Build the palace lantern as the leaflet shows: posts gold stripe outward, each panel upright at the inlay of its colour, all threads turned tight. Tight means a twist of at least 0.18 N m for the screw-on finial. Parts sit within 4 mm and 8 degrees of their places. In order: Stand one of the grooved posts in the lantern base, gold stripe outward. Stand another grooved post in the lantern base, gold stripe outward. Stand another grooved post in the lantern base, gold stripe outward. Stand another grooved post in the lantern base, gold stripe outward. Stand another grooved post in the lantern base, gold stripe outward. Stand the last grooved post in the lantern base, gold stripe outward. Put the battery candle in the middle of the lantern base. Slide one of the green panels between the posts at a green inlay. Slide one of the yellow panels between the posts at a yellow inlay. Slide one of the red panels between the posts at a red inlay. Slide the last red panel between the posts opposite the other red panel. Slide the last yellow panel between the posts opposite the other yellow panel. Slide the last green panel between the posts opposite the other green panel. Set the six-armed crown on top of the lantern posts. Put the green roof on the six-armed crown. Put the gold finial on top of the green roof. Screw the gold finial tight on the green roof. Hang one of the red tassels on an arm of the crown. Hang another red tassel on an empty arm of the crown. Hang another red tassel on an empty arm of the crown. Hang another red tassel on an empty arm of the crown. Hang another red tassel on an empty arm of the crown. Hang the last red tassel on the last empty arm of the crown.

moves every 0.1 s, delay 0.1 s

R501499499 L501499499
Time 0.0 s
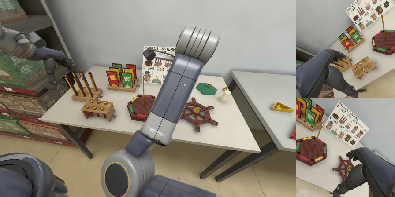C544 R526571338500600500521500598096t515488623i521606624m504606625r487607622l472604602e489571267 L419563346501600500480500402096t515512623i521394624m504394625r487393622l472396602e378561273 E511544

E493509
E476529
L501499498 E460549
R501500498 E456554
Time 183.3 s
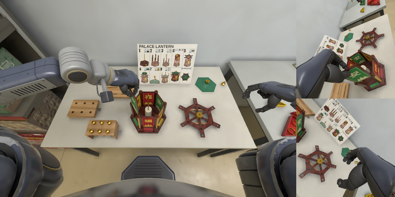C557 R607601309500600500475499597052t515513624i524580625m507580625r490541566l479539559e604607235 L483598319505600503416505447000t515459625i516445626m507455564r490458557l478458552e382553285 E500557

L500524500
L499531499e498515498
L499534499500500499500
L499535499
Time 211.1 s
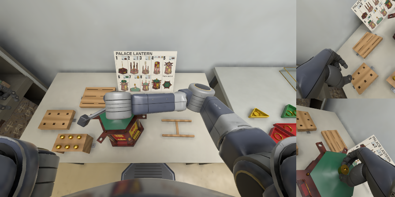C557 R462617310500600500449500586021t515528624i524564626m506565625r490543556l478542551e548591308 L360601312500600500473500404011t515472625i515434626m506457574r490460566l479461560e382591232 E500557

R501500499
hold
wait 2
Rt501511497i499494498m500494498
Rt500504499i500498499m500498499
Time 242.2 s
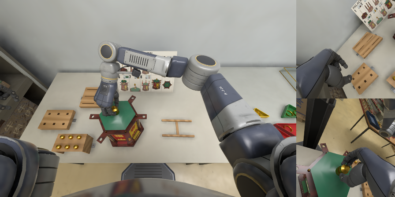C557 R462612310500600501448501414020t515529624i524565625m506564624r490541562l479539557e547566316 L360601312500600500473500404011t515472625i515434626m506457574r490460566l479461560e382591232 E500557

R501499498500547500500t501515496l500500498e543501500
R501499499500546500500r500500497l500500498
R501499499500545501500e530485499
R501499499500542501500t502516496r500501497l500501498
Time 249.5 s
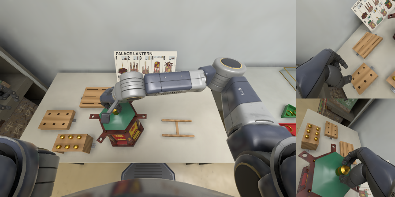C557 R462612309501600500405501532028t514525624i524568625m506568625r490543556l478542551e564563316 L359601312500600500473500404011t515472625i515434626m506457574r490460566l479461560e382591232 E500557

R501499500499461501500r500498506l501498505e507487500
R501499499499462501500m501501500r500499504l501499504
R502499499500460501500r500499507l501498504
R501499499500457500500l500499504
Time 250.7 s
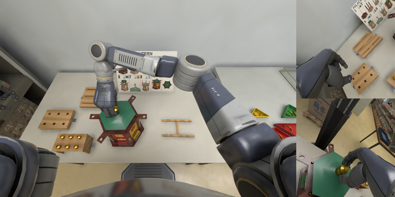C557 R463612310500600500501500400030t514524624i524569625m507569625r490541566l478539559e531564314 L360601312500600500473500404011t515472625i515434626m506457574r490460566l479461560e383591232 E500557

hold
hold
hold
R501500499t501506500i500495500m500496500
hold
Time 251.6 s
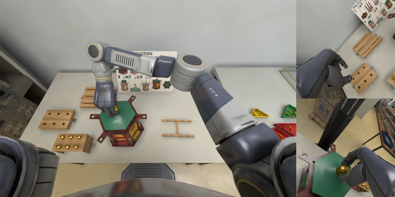C557 R462612310500600500495500400023t514527625i524565625m506566625r490541566l478539559e534564315 L360601312500600500473500404011t515472625i515434626m506457574r490460566l479461560e382591232 E500557

R502499499500538501500t503517495i499492498m500493497
R502499498500544501500t503517495i499490497m499492497r500500497e546507505
R501499498500547500500r500500497l501500498
R501499499500547500500l501501498
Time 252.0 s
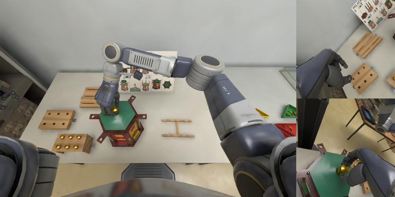C557 R462612310501600500432501426020t514530624i524565625m506565625r490540562l479539556e552566317 L360601312500600500473500404011t515472625i515434626m506457574r490460566l479461560e382591232 E500557

R500499499500546501500r500500497l500501498e536493499
R500499499500545501500l500500498
R500498499500542501500t504517495r500501497l500500498
R500498499500539501500
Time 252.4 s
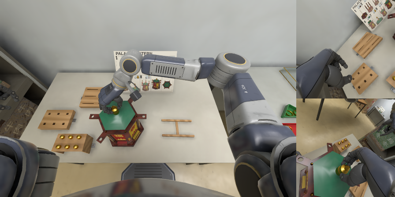C557 R462612310500600500403500478020t514530624i525564625m506564625r490540559l479540554e565561316 L359601312500600500473500404011t515472625i515434626m506457574r490460566l479461560e382591232 E500557

R500499498500537500500r500501498l500501498e501491500
R500499498500538500500e495516500
R500499499500540501500r499501498e486530499
R500499499500543500500
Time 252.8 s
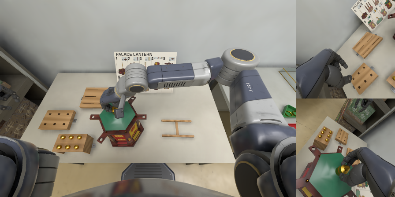C557 R462612310500600500409500541020t514529624i524564625m505564624r490542557l479541552e564565316 L359601312500600500473500404011t515472625i515434626m506457574r490460566l479461560e382591232 E500557

R500499499500545500500
R500499500500540500500
R500498500500531500500
R500498500501518499500
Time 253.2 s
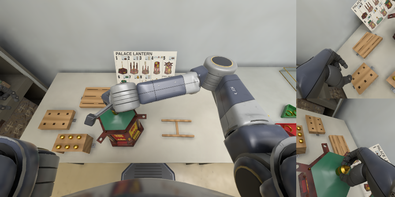C557 R462613310499600500446500584020t514529624i524564625m505564624r490542556l478541551e551568317 L359601312500600500473500404011t515472625i515434626m506457574r490460566l479461560e382591232 E500557

hold
hold
R501499500500499500500t504515496i498493498m500495499r500501500l500501500
R501499500500496500500t502506499i499497500m500498500e504496501
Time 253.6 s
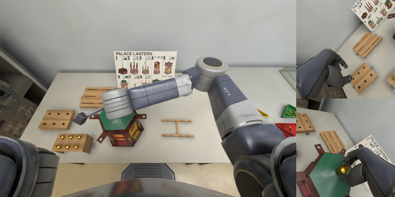C557 R462613310500600500451500587020t514529624i524564625m505564624r490542556l478541551e549568317 L359601312500600500473500404011t515472625i515434626m506457574r490460566l479461560e382591232 E500557

R500498500500490499500t500499500i500501500m500501500r500499500l500499500
R500499500500483499500t500498500i500502500m500502500r500499500l500499500
R501499500500474500500t500498499i500503499m500504499
R502500500500467500500t500498500i500503500e531498499
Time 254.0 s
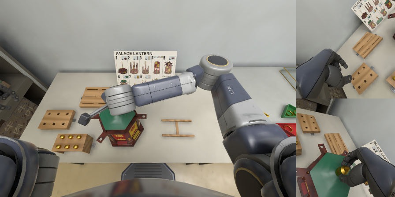C557 R462612310500600500434500575025t514525625i524565625m505566625r490541556l478541551e556567317 L360601312500600500473500404011t515472625i515434626m506457574r490460566l479461560e382591232 E500557

R502500499500462500500t500499500m500501500e530490499
R503500499499460499500
R502500500499460500500i500501500m500500501r500499502l501499502
R501499500500460501500i500501500m501501500r500499506l501499505
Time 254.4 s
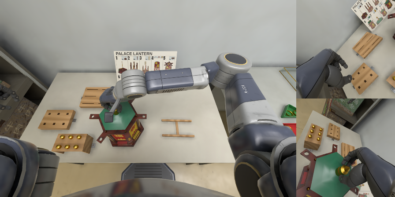C557 R462612310501600500404501527029t514524625i524568625m505567625r490541556l478541551e565565316 L360601312500600500473500404011t515472625i515434626m506457574r490460566l479461560e382591232 E500557

R501499499500461501500t501500500r500499505l501499505
R501500499500459500500m501501500
R501500499500456500500i500501500r500500502l500500502e478511501
R501500499500453500500r500500502l500500502
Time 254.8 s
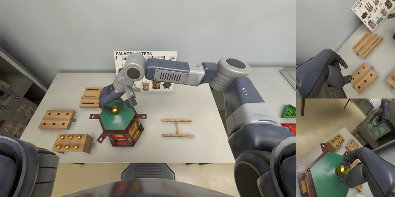C557 R462612310500600500406501466030t515524625i524569625m506568625r490540562l479540556e561570316 L359601312500600500473500404011t515472625i515434626m506457574r490460566l479461560e382591232 E500557

R501500499500450500500m500501500r500500502e458499502
R501500498500447500500r500500502l500500502
R501499498500447500500r500500502e446485498
R501500498500452500500r500500502l501500501
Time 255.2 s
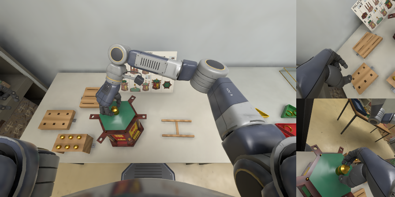C557 R462613309500600500456500410030t515524625i524569625m506569625r490540564l478539559e541568316 L360602312500600500473500404011t515472625i515434626m506457574r490460566l479461560e382591232 E500557

R501499499501463500500e461486493
R502499499501476500500
R503499500501489500500
hold
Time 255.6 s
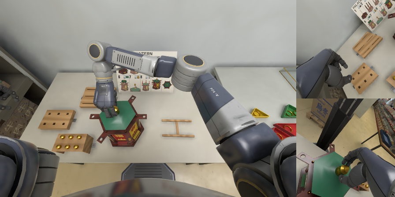C557 R463612310499600499503499400030t515524625i524569625m506569625r490540566l479539559e530564314 L360601312500600500473500404011t515472625i515434626m506457574r490460566l479461560e383591232 E500557

hold
hold
R500500498t500506499i500496500m500496500
hold
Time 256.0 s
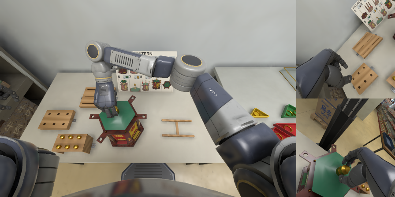C557 R463612310500600500504500400030t515524625i524569625m506569625r490540566l479539559e530564314 L360601312500600500473500404011t515472625i515434626m506457574r490460566l479461560e382591232 E500557

R501499498500503500500t500506500i500496500m500496500
R501499498500507500500t500501500i499500500m500501500
R501499498500517500500t501507498i499498499m500498499r500500499l500500499
R501500499500529500500t501513496i499495498m500495498r500500497l500500497e528506506
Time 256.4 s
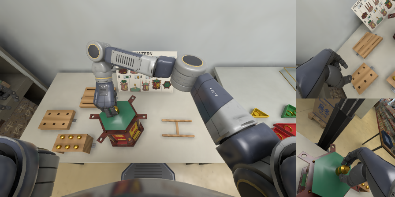C557 R462612309500600500495500400024t515527625i524566625m506566625r490540566l479539559e534565315 L360601312500600500473500404011t515472625i515434626m506457574r490460566l479461560e382591232 E500557

R502500499500538500500t502517495i499493498m499493498
R502499498500544500500i499493498r500500497
R501499498500547501500i499492498m500494498r500500497l501501498e545506502
R501499498500547501500m500494498l501501498
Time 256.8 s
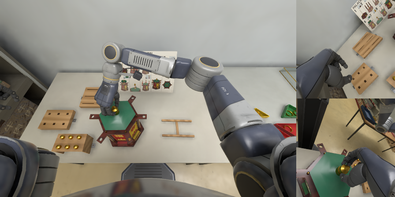C557 R462613310501600500439501421020t514529624i524565625m506564624r490540562l479540556e552568316 L360601311500600500473500404011t515472625i515434626m506457574r490460566l479461560e382591232 E500557

R501498498500546500500r500500497l501501498e537494499
R500498498500545500500t504516496l500500498
R500499498500542501500r500501497l500500498e520479500
R501499498500539501500e512483500
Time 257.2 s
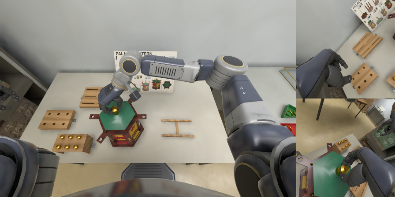C557 R462613309501600500402501478020t514529624i524564625m506564624r490540559l479540554e565563316 L359601311500600500473500404011t515472625i515434626m506457574r490460566l479461560e382591232 E500557

R501499498500539500500r500501498l500501498e502506499
R500499498500541500500e490530497
R500499498501543500500
R500499498501546500500r499501499l500501499
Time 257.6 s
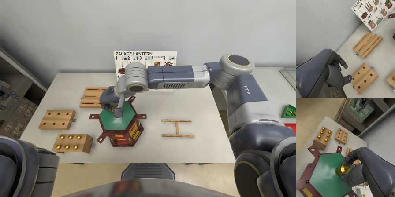C557 R462613309500600499407500538020t513529624i524565625m506564625r490541557l478541552e563569315 L359601311500600500473500404011t515472625i515434626m506457574r490460566l479461560e382591232 E500557

R499499499501545500500
R499499499501537500500
R500498499501526499500
R500498499501514499500
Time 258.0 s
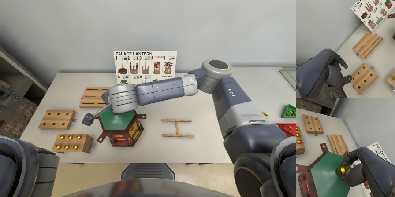C557 R462613309499600500445500583020t513530624i524565625m506564625r490542556l478542551e550570316 L359601312500600500473500404011t515472625i515434626m506457574r490460566l479461560e382591232 E500557

hold
hold
R500499500500498499500t505514496r500501500
R500499500500496499500t502506498i499497499m500497499
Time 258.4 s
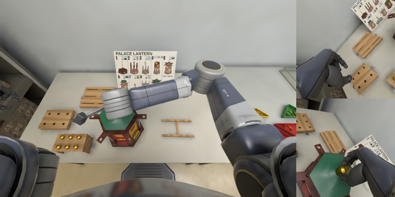C557 R462612309499600500451500587020t513530624i524565625m506564625r490542556l478542551e548570316 L359601312500600500473500404011t515472625i515434626m506457574r490460566l479461560e382591232 E500557

R500498499501490500500t499500500i500501500m500501500r500499500
R500499499501483500500t499499500i500502500m500502500r500499500
R500499499500474500500t500498500i500503500m500503500e523497500
R501499500500467500500t500498500i500503500m500503500
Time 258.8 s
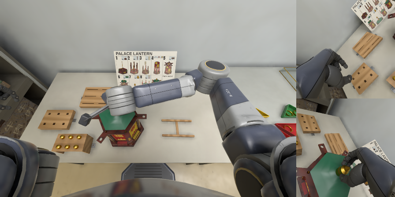C557 R462612309500600500434500575024t513527625i524566625m506566625r490541556l478542551e555570316 L360601312500600500473500404011t515472625i515434626m506457574r490460566l479461560e382591232 E500557

R502499500500462500500i500501500e528486500
R502500500500459500500m500501500e523467502
R502500501500459500500t500499500r500500501l500500501e516465502
R502499501500462501500t501499500i500501500r500499504l500499501e507484500
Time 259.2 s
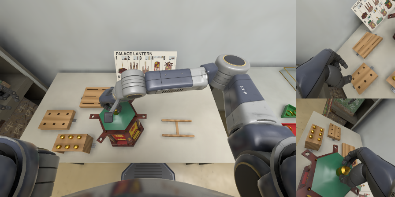C557 R462612309501600500402501519028t513525624i524568625m506568625r490541556l478542551e565559316 L359601312500600500473500404011t515472625i515434626m506457574r490460566l479461560e382591232 E500557

R501499500500463501500r500499503l501497503
R501499500500461500500i500501501m500501501r500499506l501497504
R501500499500458500500t501500500r500500505l501499505
R501500499500455500500r500500504l500500504e471515501
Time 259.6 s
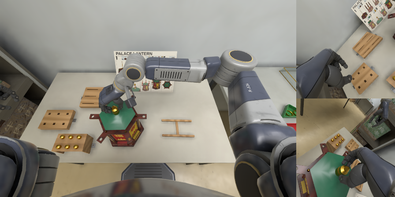C557 R462612310500600500405500468030t514524625i524569625m506569625r490540561l479539555e562565316 L359601312500600500473500404011t515472625i515434626m506457574r490460566l479461560e382591232 E500557

R501500499500452500500r500500502l500500503
R501500498500449500500r500500502e453499500
R501500498500447500500r500500502l500500502
R501499499501450500500
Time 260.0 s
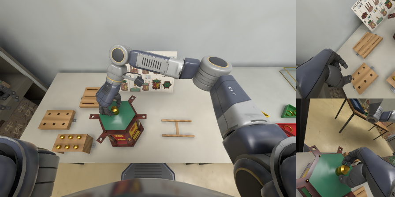C557 R462612309500600500452500412030t515524625i524569626m506569626r490540565l478539558e543566316 L360602312500600500473500404011t515472625i515434626m506457574r490460566l479461560e382591232 E500557

R502499499501460500500e456489493
R502499499501473499500
R502499499501487499500l501500500
hold
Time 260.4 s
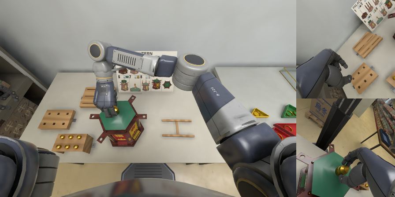C557 R462612309500600499503499400030t515524625i524569626m506569626r490540566l478539560e530563314 L360601312500600500473500404011t515472625i515434626m506457574r490460566l479461560e383591232 E500557

hold
hold
R501500499t500506500i500494500m501494500
hold
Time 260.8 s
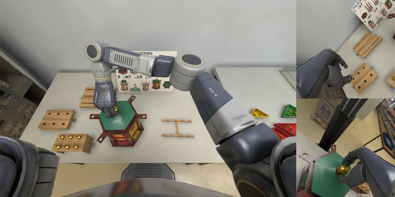C557 R462612309500600500503500400028t515525625i524568626m506568626r490540566l479539560e530563314 L360601312500600500473500404011t515472625i515434626m506457574r490460566l479461560e382591232 E500557

R501500499500502500500
R501500499500507500500t501505499i499498499m500499499
R501500499500518500500t501511497i499495498m499496498r500500497l500500498
R501500499500529500500t502514496i499494498m499494497e529506506
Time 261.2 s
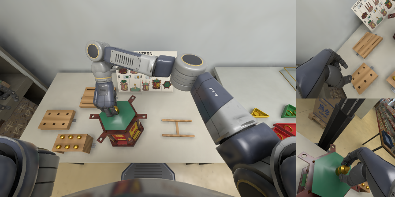C557 R462612310500600500495500400022t515528625i524565626m507565626r490540566l479539560e534564315 L360601312500600500473500404011t515472625i515434626m506457574r490460566l479461560e382591232 E500557

R501499499500538501500t502515495i499493497r500500497l501500497
R501499498500544501500t502515495i499492497m500494497r500500497e545507505
R501499498500546500500r500500497l501500498
R501499498500547500500r500500497l500500498e543498500
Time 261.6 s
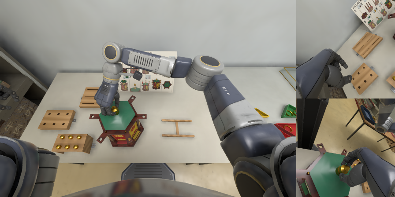C557 R462613310500600500439501421020t515529624i524564625m506564625r490540562l479539556e552567317 L360601312500600500473500404011t515472625i515434626m506457574r490460566l479461560e382591232 E500557

R500498499500547501500r500500497l500500498
R500498499500545501500e530484499
R500498499500542501500r500501497l500501498
R500498499500538501500
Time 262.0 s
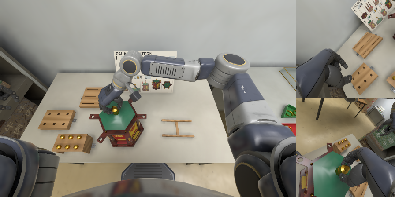C557 R462613310501600500403501478020t515529624i524564625m506564625r490540559l479540554e565561316 L359602312500600500473500404011t515472625i515434626m506457574r490460566l479461560e382591232 E500557

R500498498500537500500e502491500 Le499500501
R500498498500538500500r500501499l500501498e495517500
R500498499500540501500e486530499
R500498499500543501500
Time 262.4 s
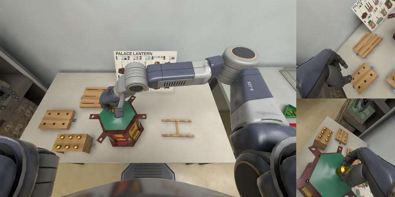C557 R462613309500600500406500534020t514529624i524564625m506564625r490541557l478541552e564564316 L359601312500600500473500404011t515472625i515434626m506457574r490460566l479461560e382591232 E500557

R500498499500545500500i498493498r499501499
R500498499500540500500
R500498499500531500500e468499500
R500498499500518499500
